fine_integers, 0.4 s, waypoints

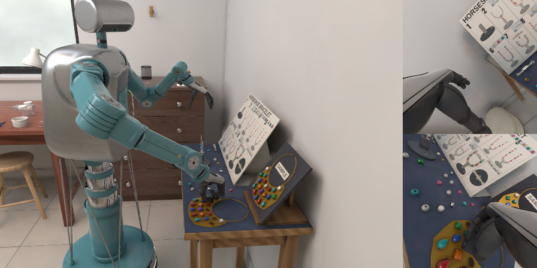R 472 -371 7, 1 0 -100, 88 47 1, 0, tips 17 39 106, 19 52 107, 6 43 74. L 478 279 159, 0 0 -100, -100 0 0, 96, tips 15 12 123, 21 -106 124, 4 -106 125. Base. Camera 360 -1212 581, 8 93 -36, 100 -8 2
47245,-37148,672,16122,26874,84,0,1736,3853,10631,1915,5201,10723,621,4325,7403,47826,27924,15867,-22195,22203,-47,9600,1515,1195,12310,2121,-10563,12425,411,-10616,12530,0,0,0

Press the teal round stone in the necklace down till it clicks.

46964,-37321,-754,16123,26907,0,0,1765,4181,10648,1874,5155,10740,609,4401,7390,47974,27873,15798,-22213,22211,2,9600,1514,1195,12310,2121,-10563,12425,411,-10616,12530,-17,67,2
